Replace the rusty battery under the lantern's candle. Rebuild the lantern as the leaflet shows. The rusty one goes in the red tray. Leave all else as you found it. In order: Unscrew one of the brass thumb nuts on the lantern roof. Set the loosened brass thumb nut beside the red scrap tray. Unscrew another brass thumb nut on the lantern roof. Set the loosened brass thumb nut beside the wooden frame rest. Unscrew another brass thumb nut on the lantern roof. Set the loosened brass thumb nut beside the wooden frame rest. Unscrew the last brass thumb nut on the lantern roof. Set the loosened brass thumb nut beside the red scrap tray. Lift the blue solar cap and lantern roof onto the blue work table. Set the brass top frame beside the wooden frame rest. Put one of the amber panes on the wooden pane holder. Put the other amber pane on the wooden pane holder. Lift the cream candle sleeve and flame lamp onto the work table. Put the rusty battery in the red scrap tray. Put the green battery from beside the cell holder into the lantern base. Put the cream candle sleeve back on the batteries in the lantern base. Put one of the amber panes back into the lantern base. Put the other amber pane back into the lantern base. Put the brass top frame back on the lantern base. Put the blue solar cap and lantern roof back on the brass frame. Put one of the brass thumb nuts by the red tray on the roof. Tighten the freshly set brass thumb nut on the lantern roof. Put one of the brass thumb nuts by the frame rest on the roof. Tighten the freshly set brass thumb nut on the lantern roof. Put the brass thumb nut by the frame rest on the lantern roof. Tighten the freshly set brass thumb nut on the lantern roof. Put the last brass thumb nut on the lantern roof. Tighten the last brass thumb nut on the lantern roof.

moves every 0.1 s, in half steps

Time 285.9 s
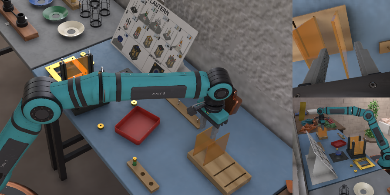C545 R566792501500600500440500580044

hold
hold
R496486499
R496468499
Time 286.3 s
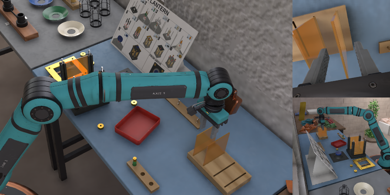C545 R566791501500600500440500580044

R494446501
R493426502500502500500
R476420512500510500500
R450426527500524500500
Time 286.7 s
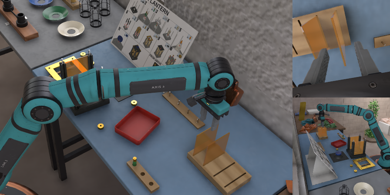C545 R564781502500600500442500582044

R417442546500538500500
R387458564500550500500
R369472576500560500500
R361480583500564500500
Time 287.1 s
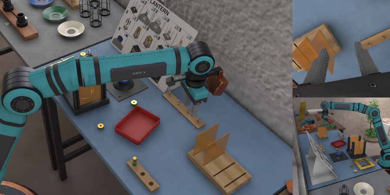C545 R546774512500600500468500595044

R358484582500564500500
R358486583500562500500
R356484583502562500500
R356484583502562500500
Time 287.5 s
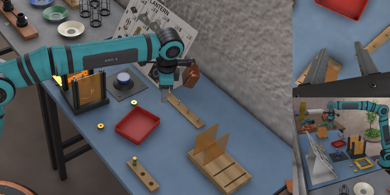C545 R523772526500600500504500600044

R356484583502562500500
R357486583500560500500
R356486582500558500500
R357484582500556500500
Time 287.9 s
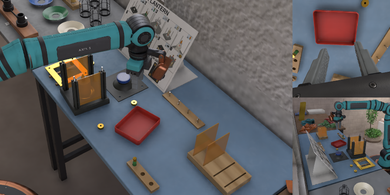C545 R499770540501600500538500593044

R355484582503556501500
R356484584503554501500
R359488584501552502500
R360488582501550502500
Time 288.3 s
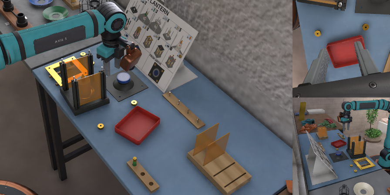C545 R476768554501600500565500576044

R370498577501548502500
R381514568501542501500
R398538560501536501500
R412564552502530501500
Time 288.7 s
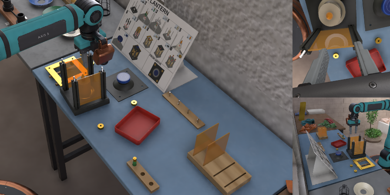C545 R457772566501600500581500559044

R431574541502522501500
R451568529502516501500
R469546518
R483524508
